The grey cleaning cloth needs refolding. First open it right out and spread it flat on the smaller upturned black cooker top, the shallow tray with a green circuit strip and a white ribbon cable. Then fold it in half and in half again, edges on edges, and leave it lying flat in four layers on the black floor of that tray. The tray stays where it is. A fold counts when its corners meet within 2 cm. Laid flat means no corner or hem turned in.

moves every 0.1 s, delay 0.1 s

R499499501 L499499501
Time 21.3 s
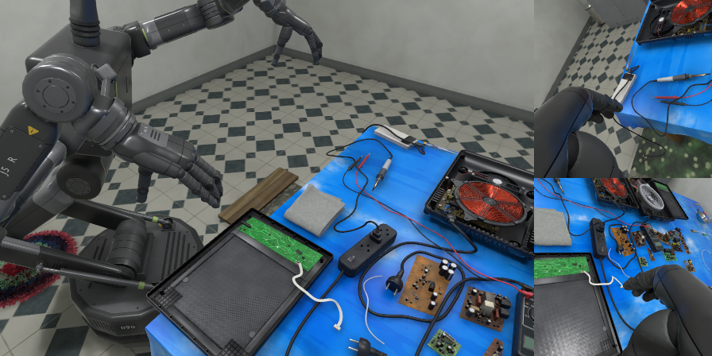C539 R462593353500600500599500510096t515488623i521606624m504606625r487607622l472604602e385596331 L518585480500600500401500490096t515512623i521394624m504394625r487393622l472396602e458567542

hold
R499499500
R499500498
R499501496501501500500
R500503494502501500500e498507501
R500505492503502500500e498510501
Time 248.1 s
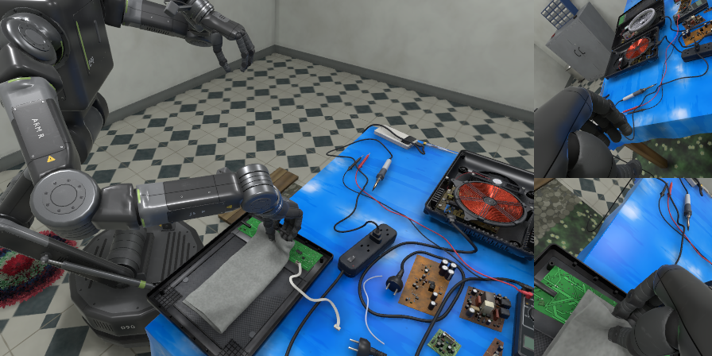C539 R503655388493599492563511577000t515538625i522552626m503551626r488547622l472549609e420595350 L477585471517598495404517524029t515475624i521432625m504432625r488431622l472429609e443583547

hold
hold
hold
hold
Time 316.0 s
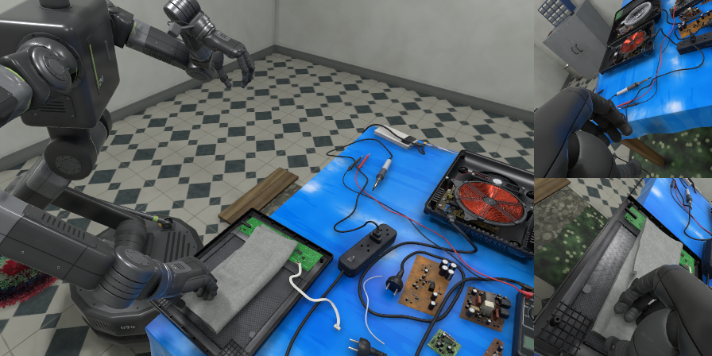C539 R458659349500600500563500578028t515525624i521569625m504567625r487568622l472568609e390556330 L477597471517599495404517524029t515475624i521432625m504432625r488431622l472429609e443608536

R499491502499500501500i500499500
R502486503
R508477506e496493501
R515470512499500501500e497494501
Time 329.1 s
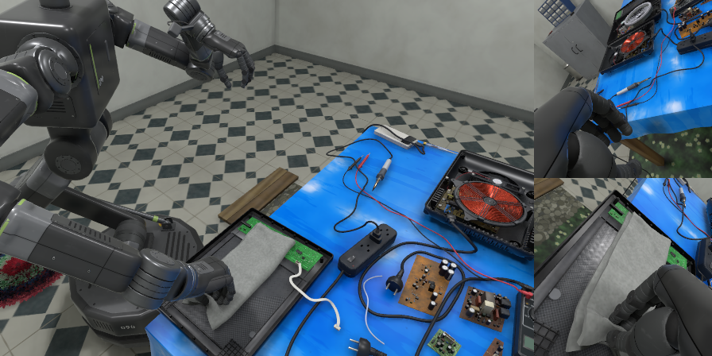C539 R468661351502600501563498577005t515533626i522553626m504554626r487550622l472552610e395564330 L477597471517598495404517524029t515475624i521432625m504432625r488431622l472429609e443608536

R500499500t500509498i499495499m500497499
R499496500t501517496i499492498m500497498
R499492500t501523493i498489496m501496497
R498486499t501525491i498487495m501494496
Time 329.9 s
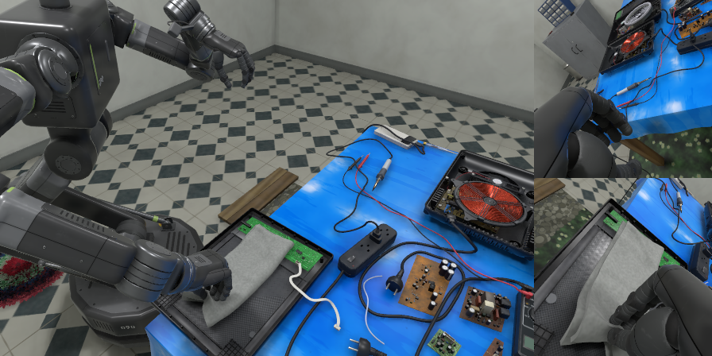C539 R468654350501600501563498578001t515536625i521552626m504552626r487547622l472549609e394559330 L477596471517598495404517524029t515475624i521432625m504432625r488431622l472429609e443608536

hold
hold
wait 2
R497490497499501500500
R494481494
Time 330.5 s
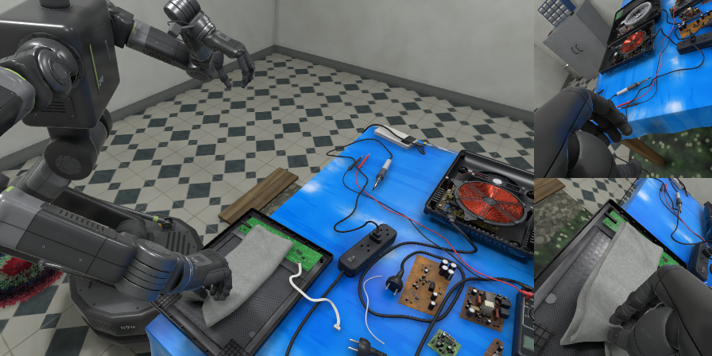C539 R468654350501600502563498578001t515536625i521552626m504552626r487547622l472549609e394559330 L477597471517599495404517524029t515475624i521432625m504432625r488431622l472429609e443608536

R493474492
R493474494499500501500e489484502
R494475495e488489501
R496476497
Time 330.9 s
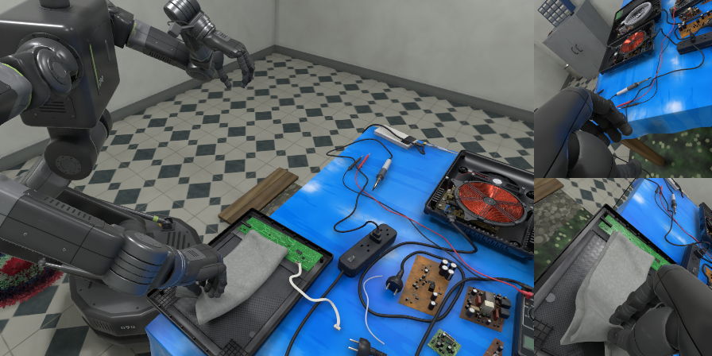C539 R466646347501600500563499577001t515536625i521552626m504552626r487547622l472549609e391552331 L477597471517599495404517524029t515475624i521432625m504432625r488431622l472429609e443608536

R498475499
R499477501e490492502
R500483501e492497501
Re495501500
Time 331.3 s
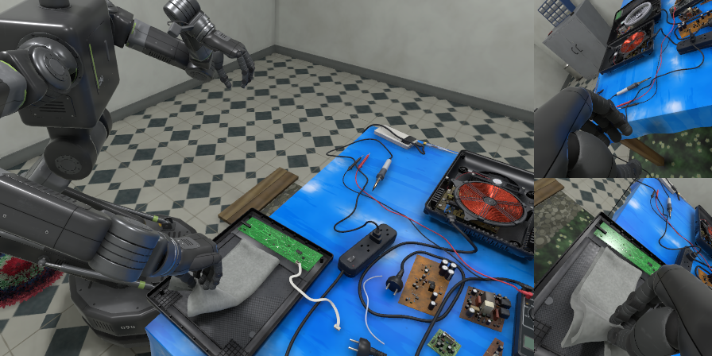C539 R465638346500600500563500577001t515536625i521552626m504552626r487547622l472549609e387548332 L477597471517599495404517524029t515475624i521432625m504432625r488431622l472429609e443608536

hold
hold
hold
R495499496
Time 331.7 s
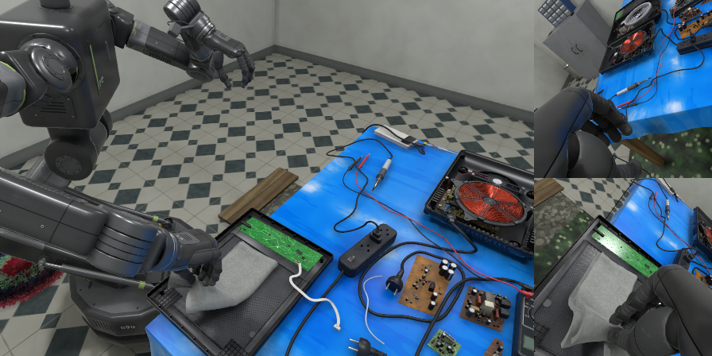C539 R465636346500600500563500577001t515536625i521552626m504552626r487547622l472549609e386548332 L477596471517598495404517524029t515475624i521432625m504432625r488431622l472429609e443608536

R492499493e494500500
R499501501497500502500e499504499
R511505516493500505500e509512497
R520508528491500507500e521518497
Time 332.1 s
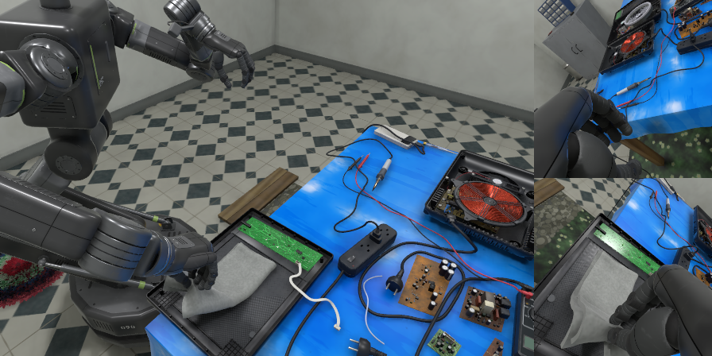C539 R463636344499600499563501577001t515536625i521552626m504552626r487547622l472549609e385548332 L477597471517599495404517524029t515475624i521432625m504432625r488431622l472429609e443608536

R523510530490500507500
R520513528491500507500
R518516523491500507500
R515518519491500507500
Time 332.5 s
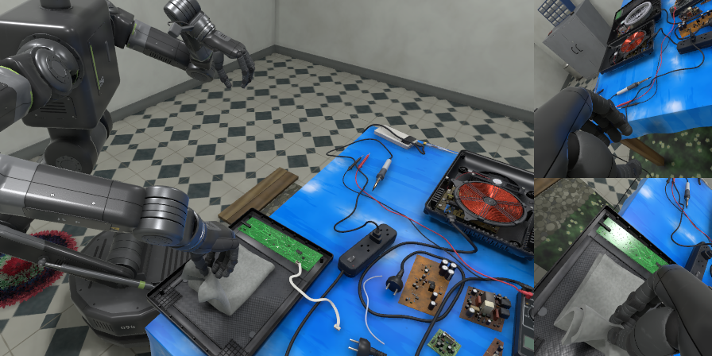C539 R471640354490599487562516577001t515536625i521552626m504552625r487547622l472549609e393557330 L477597471517599495404517523029t515475624i521432625m504432625r488431622l472429609e444608536

R513519517490500507500
R512518515490500507500
R511515513491500507500
R507509509494500505500
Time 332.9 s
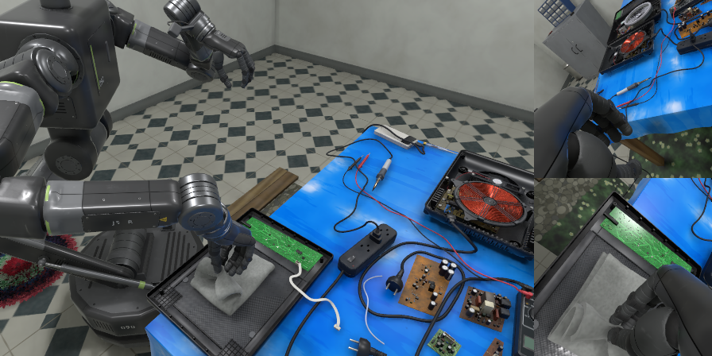C539 R476648360480595476560531574000t515536625i521552626m504551625r487547622l472549609e401577331 L477597471517599495404517524029t515475624i521432625m504432625r488431622l472429609e444608536

R502503505497500502500m500495498
hold
hold
R499499501
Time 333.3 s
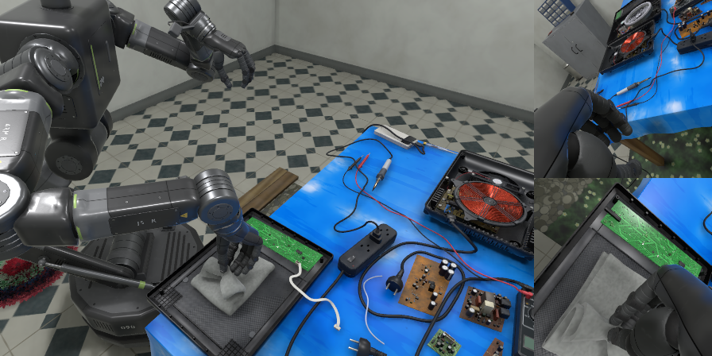C539 R477650362476593471559537572000t515536625i521552626m504551625r487547622l472549609e404584333 L477597471516599495404517524029t515475624i521432625m504432625r488431622l472429609e444608536

R502500502500500503500
R505503505502500509500
R508505508504499515500
R509506510505499518500
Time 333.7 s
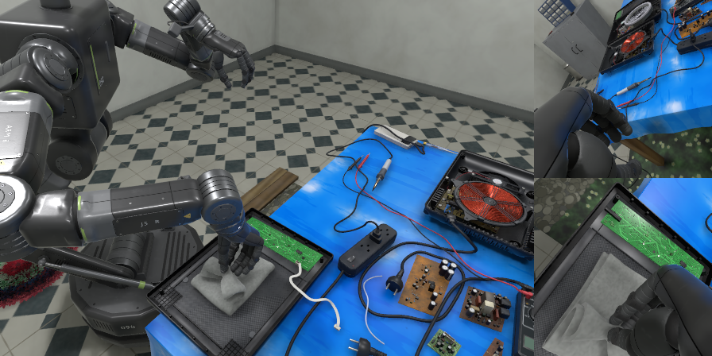C539 R478651363472592472557539572000t515536625i521552626m504550625r487547622l472549609e407587335 L477597471517599495404517524029t515475624i521432625m504432625r488431622l472429609e444608536

R510507512501499515500
R511509516494498509500
R510508516491498504500
R506504511
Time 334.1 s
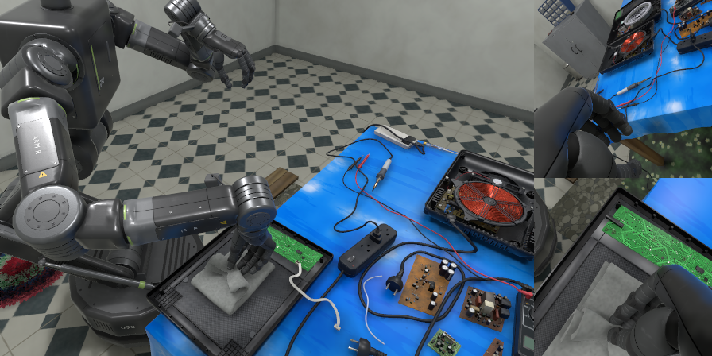C539 R481654367456585473548548574000t515536625i520552626m504550625r487547622l472549609e419598343 L478597471516599495404517524029t515475624i521432625m504432625r488431622l472429609e444608536

hold
hold
hold
hold
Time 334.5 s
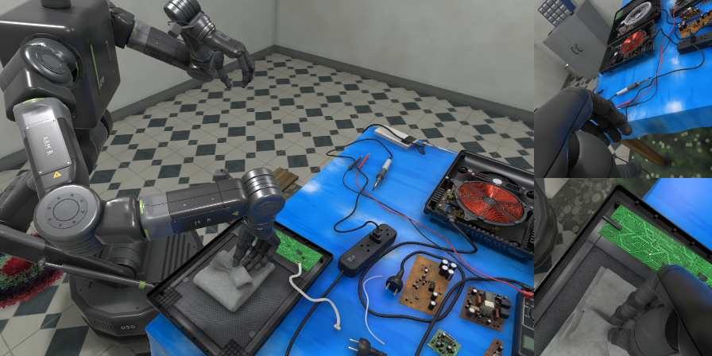C539 R483655369455583468546553571000t515536625i520552626m504550625r487547622l472549609e422599345 L477597471517599495404517524029t515475624i521432625m504432625r488431622l472429609e444608536

R501500506497499498500
R503501510494499497500
R503500510
R502499505497500499500
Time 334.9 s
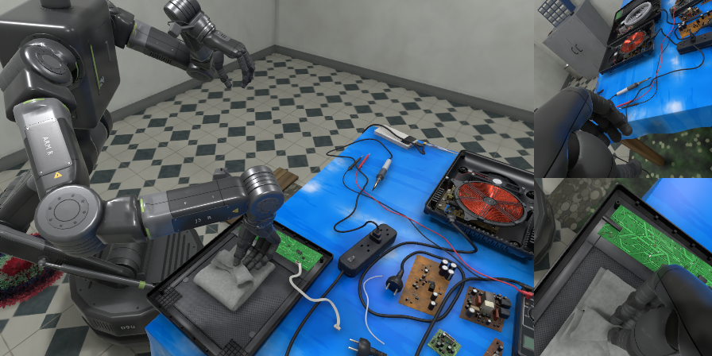C539 R484656371457583465547554570000t515536625i520552626m504550625r487547622l472549609e423600346 L477597471517599495404517524029t515475624i521432625m504432625r488431622l472429609e444608536

R500498502
hold
hold
R495494495506501503500
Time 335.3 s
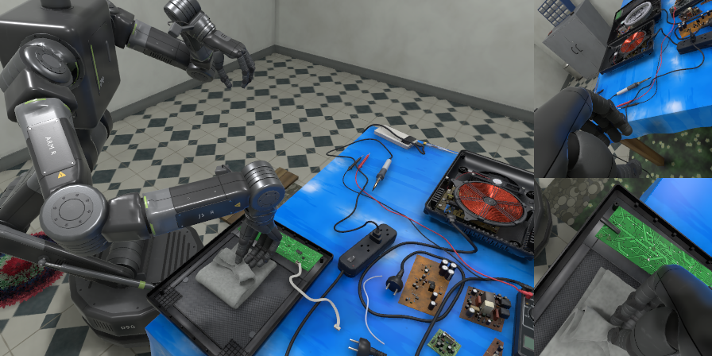C539 R484656372457582463547555569000t515536625i520551626m504550625r487547622l472549609e423600346 L477597471516599495404517524029t515475624i521432625m504432625r488431622l472429609e444608536

R491489489512501504500
R488481483515502501500
R487478483512503495500
R492482492503502490500
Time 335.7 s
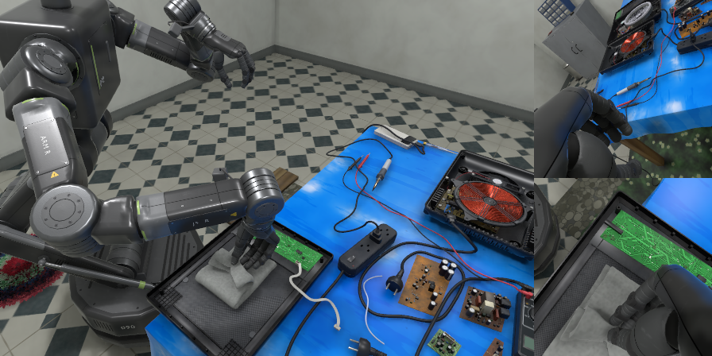C539 R482653369454585473546548574000t515536625i520552626m504550625r487547622l472549609e420598344 L477597471516599495404517524029t515475624i521432625m504432625r488431622l472429609e444608536

R498490503495501488500
R502497508494500491500
hold
hold
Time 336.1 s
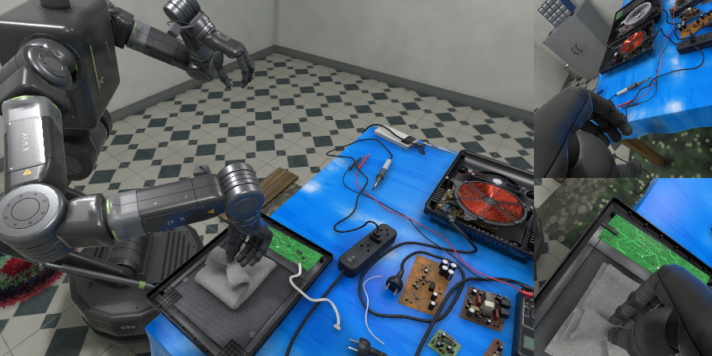C539 R481649367464590474553542574000t515536625i521552626m504550625r487547622l472549609e413593339 L477596471517598495404517524029t515475624i521432625m504432625r488431622l472429609e444608536

hold
R499498501
R500495503
R502490505499500499500
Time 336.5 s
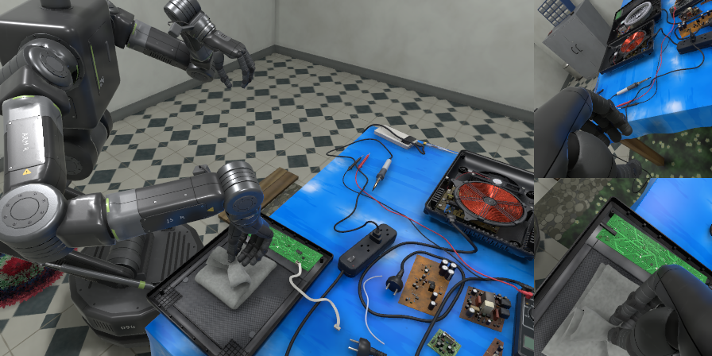C539 R481649367466590473554542573000t515536625i521552626m504550625r487547622l472549609e413593339 L477597471516599495404517523029t515475624i521432625m504432625r488431622l472429609e444608536

R502489506
R501492504
hold
hold
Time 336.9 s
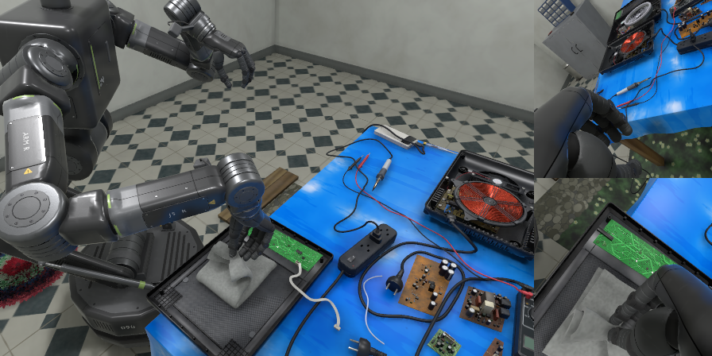C539 R482646369467590472554542573000t515536625i521552626m504550625r487547622l472549609e414593339 L477597471516599495404517524029t515475624i521432625m504432625r488431622l472429609e444608536

hold
hold
R505505505502499507500
R510512510502499513500
R511522515497498513500
